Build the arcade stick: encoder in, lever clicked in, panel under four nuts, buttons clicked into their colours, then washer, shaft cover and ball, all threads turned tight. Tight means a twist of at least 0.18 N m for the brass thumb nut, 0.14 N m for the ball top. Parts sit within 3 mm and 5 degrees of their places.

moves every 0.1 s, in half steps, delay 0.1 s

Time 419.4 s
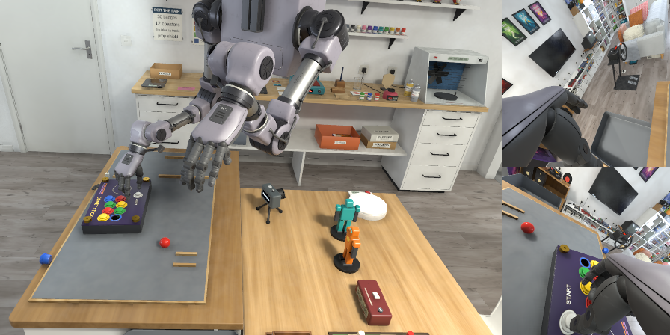C529 R404689532500600500460500409048t514508626i524589628m505553609r489540566l473538559e468623611 L484591407500600500559500581096t515512623i526395624m505394625r484394622l460398603e519601476

Rm500498482
Rm500500491
hold
hold
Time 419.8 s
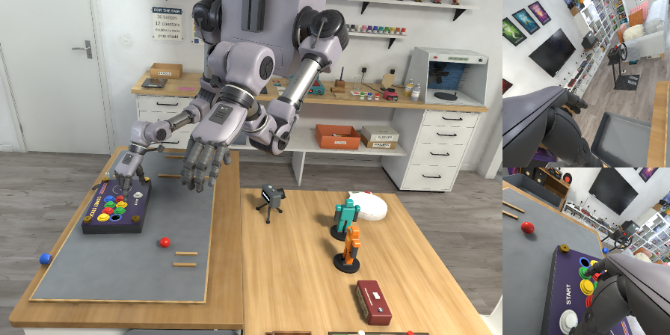C529 R404689532500600500460500409071t515488623i526604625m505543576r489540566l473538559e468623611 L484591407500600500559500581096t515512623i526395624m505394625r484394622l460398603e519601476

hold
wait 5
R484496511496500492500t500507501i500494501
R466490526491502484500t500511501i499491501
R445484545486502478500t500512501i499489501
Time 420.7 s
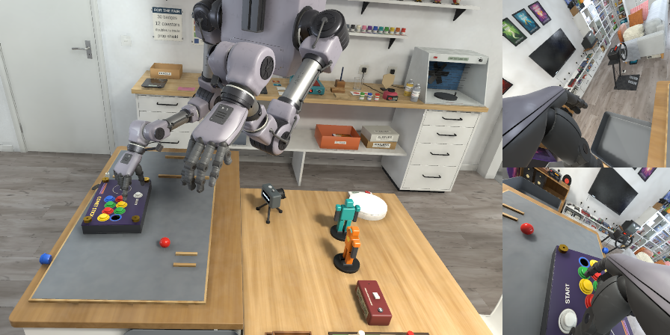C529 R402689533504600498460500409065t516492624i525601625m505543575r489540566l473538559e466623612 L484591406500600500559500581096t515512623i526395624m505394625r484394622l460398603e519601476

R435480554482504471500t499511500i499490500
R427478560482504466500t499510500i499490500
R430478559483504469500t500511500i499490500
R445482545486504474500t500511500i499490500
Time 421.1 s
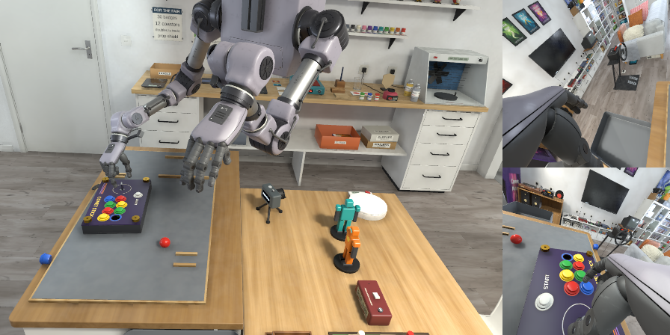C529 R387684546527595485457498410041t515508624i524585626m505543575r489540566l473538559e436609629 L484591407500600500559500581096t515512623i526395624m505394625r484394622l460398603e519601476

R459486533488502479500t500505500i499490500
R480494514t500503500i500496500
R492498506497500497500i500497500
Rt500502500
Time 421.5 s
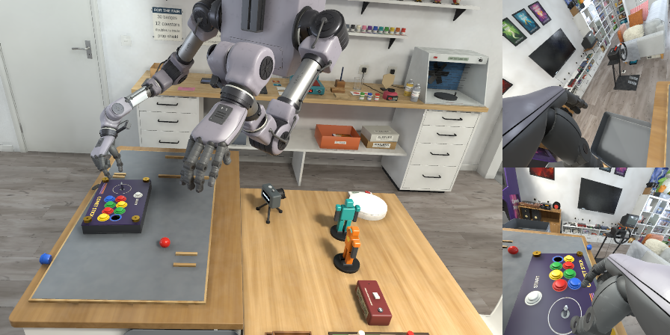C529 R381682550535591479456497410031t515514624i523577626m505543575r489540566l473538559e428603631 L484591407500600500559500581096t515512623i526395624m505394625r484394622l460398603e519601476

Rt500499500
Rt500508499i499490498m500500499r500500499l500500499 B500499501
R503500499t500502500i500499500r500500501l500499500 B503496507
Ri500502500r500500501 B507490519
